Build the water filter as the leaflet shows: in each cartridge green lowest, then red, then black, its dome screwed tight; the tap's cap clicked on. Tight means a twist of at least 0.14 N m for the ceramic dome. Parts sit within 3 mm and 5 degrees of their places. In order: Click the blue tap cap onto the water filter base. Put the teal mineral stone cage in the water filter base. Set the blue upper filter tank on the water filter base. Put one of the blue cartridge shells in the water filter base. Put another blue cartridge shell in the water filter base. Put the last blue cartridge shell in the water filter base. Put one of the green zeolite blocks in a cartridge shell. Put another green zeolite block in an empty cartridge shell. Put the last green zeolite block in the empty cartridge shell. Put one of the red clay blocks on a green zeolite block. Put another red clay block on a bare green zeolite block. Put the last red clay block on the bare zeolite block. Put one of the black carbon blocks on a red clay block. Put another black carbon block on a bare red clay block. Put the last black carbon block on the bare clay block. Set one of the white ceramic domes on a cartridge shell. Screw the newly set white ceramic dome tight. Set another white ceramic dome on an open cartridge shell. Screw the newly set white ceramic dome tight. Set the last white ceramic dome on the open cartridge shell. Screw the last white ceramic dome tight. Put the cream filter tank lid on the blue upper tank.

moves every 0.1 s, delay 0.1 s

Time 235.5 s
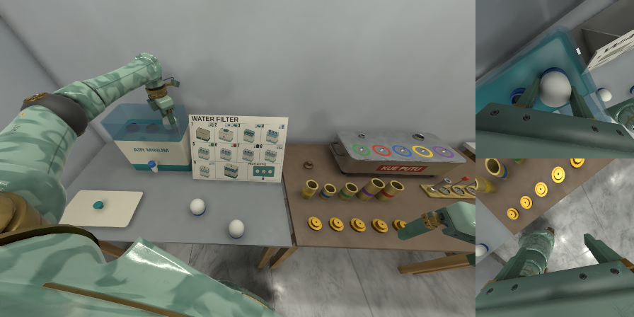C549 R607594272500600499592500461110e636538207 L427601389501600500563500422056e406545319 E524548

L500507499500557501500
L500507499500557501500
L500507499501558501500
L500507499501557501500
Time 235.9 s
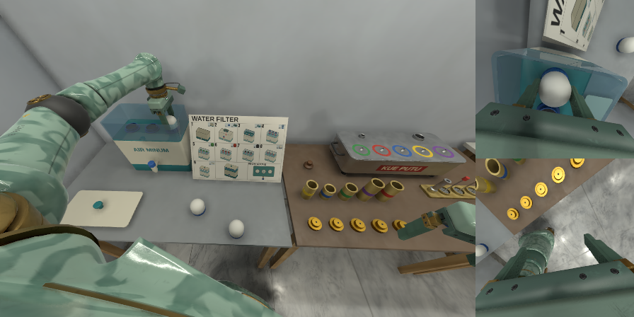C549 R607594272500600499592500461110e636538207 L427601389501600499487499401056e407546320 E524548

L500508499501557501500
L499508499501557501500
L500508499501557500500
L500507499500558500500
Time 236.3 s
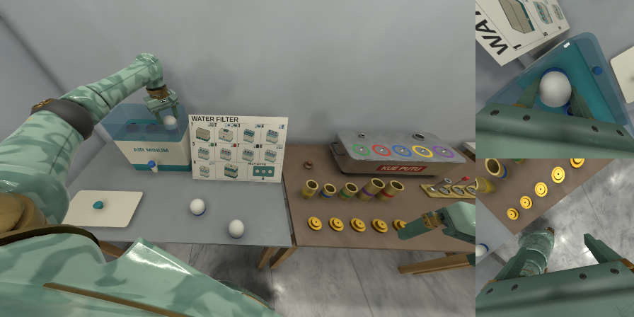C549 R607594272500600499592500461110e636538207 L427601389499600499419499441056e408548320 E524548

L500507499500557500500e499504498
L499507499501557500500
L499507499501557500500
L499507499500557500500
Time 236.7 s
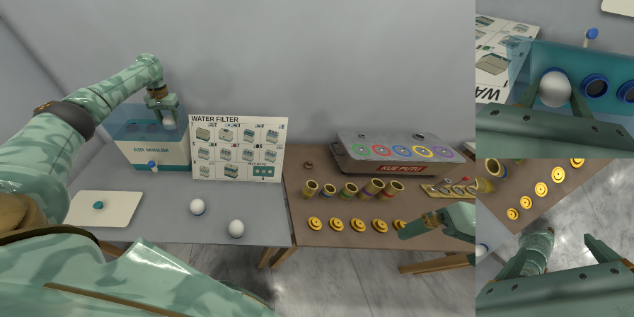C549 R607594272500600499592500461110e636538207 L427601389499600500402499519056e408549320 E524548

L499507499500553501500
L499507499500534500500
L499507499500514500500
hold
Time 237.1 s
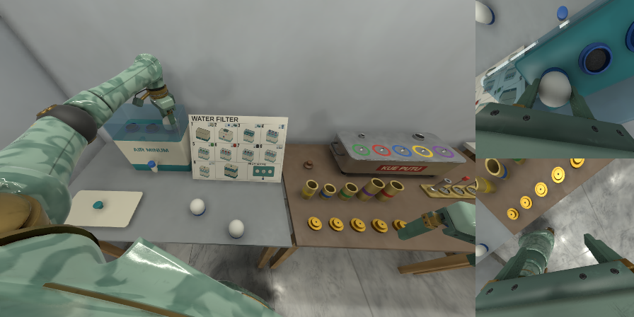C549 R607594272500600499592500461110e636538207 L427601389500600500429500571056e408551319 E524548

hold
L499504499500500501510
L499501499
L499498500
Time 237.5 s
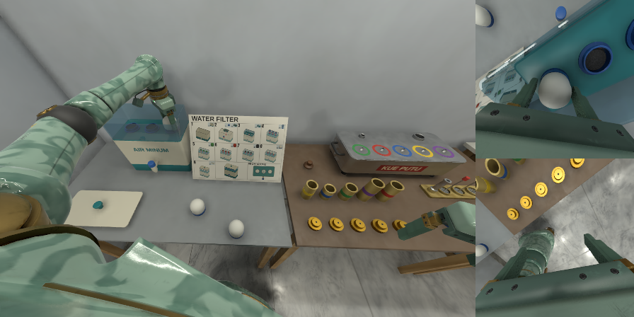C549 R607594272500600499592500461110e636538207 L427602388499600500430499571066e408551319 E524548

L500497500500497500500
L500498499500479500500
L500499500500460499500
L499499500500449499500
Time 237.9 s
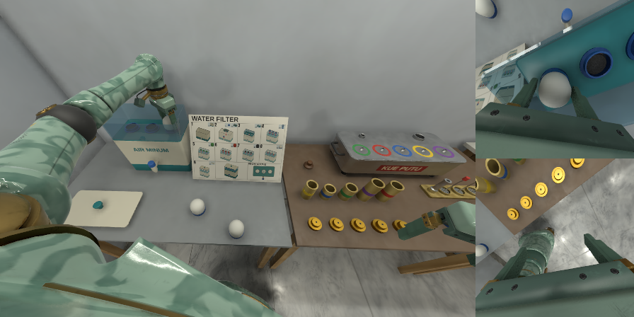C549 R607594272500600499592500461110e636538207 L427601388499600500417499556066e408551319 E524548

L499500499500447500500
L500500499499446500500e499493500
L500500500499447500500
L500499500500446500500
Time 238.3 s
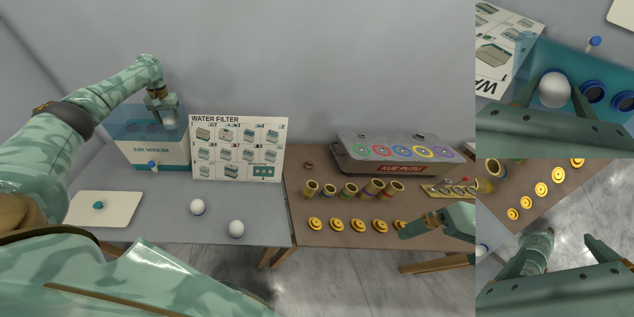C549 R607594272500600499592500461110e636538207 L427601388499600499401499483066e408549319 E524548

L500500500500447500500
L500499499500447499500
L500499499500447499500
L500500499499446499500
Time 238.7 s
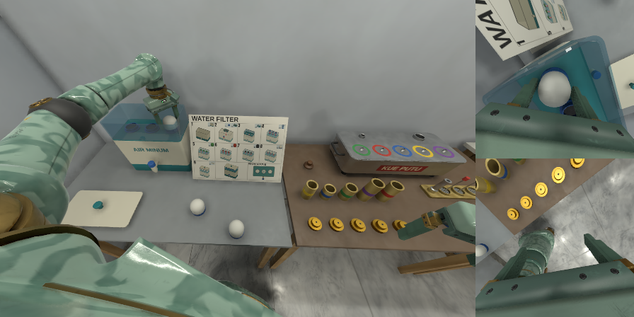C549 R607594272500600499592500461110e636538207 L427601388500600500441500420066e407548319 E524548

L500500500499447500500
L500500500499447500500
L501499500500447500500
L500499499500447499500e497493500
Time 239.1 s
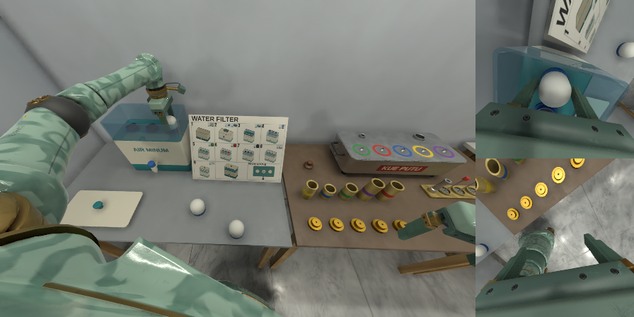C549 R607594272500600499592500461110e636538207 L427601388500600499513499401066e407546319 E524548

L500499499499446499500
L499500500499446499500
L500500500499447500500
L500500500500447500500
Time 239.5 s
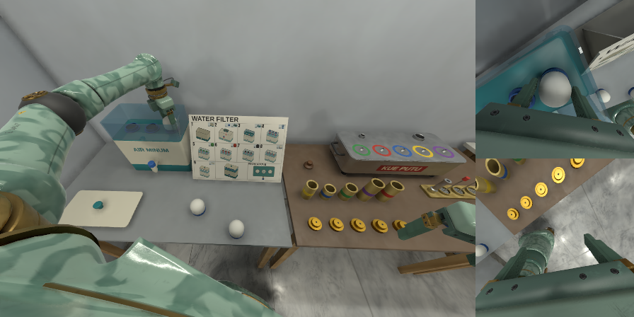C549 R607594272500600499592500461110e637538207 L427601389501600500578499438066e406544319 E524548

L500499499500447500500
L500499499500447499500
L500500500499446499500
L500500500499446499500
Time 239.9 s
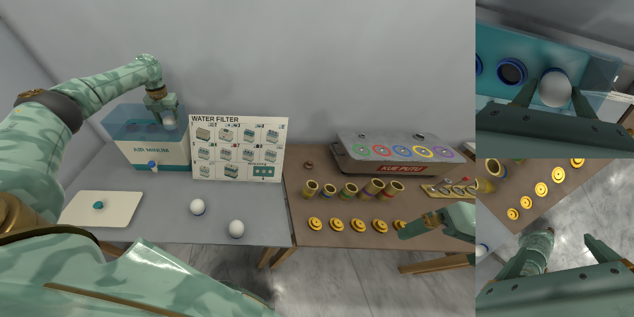C549 R607594272500600499592500461110e637538207 L427601388501600501600499509066e406543319 E524548

L500499500499450500500
L500499499500468500500
L500500499500488500500
hold
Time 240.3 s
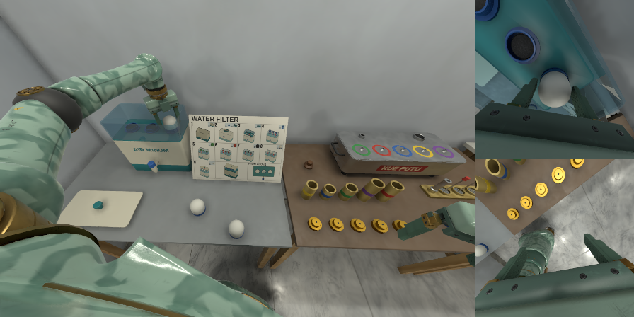C549 R607594272500600499592500461110e636538207 L427601389500600501578499562066e406542319 E524548

hold
L500499500500501500460
L500499500500500500460
L500499499500500500460
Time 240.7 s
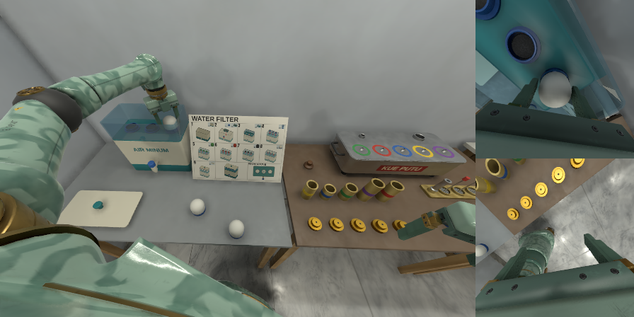C549 R607594272500600499592500461110e637538207 L427601389500600500578499562056e406542319 E524548

L500500499500500500490
L500500499500502500490
L500505500500508500490
L500510500500517500500e501501500
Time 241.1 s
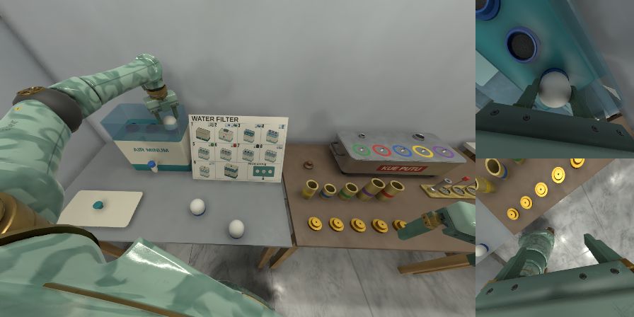C549 R607594272500600499592500461110e636538207 L427601389500600500580500560056e406542319 E524548

L500511500501533500500
L500511500500548500500
L499511500500555500500
L499511500500557500500
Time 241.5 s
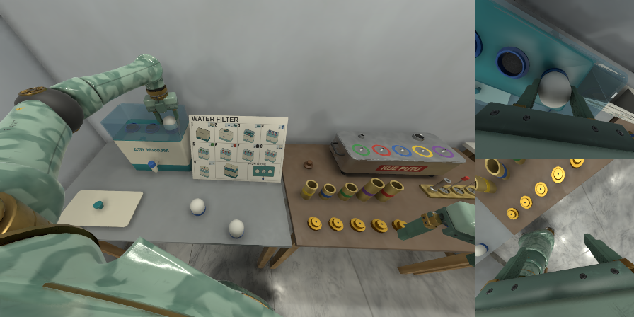C548 R607594273500600499592500461110e636538207 L427601389500600501599499513056e406542320 E524548

L499511500500557500500
L499511500500557501500
L499511500500557501500
L498511499500557501500
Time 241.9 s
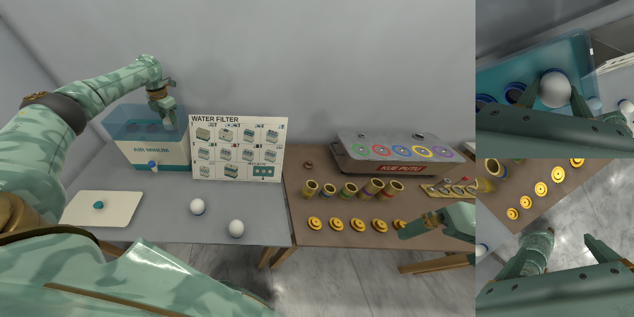C548 R607594273500600499592500461110e636538207 L427602389501600500578500437056e406545320 E524548

L498511500500556501500
L498511500500557501500e501504500
L498511500500557501500
L498511500500557501500
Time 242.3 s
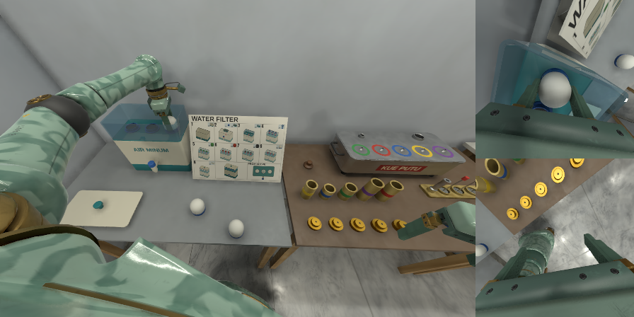C548 R607594273500600499592500461110e636538207 L427602389501600499508499400056e407546320 E524548

L498511500501557501500
L497511500501557501500
L497511500501557501500
L497510500501557501500
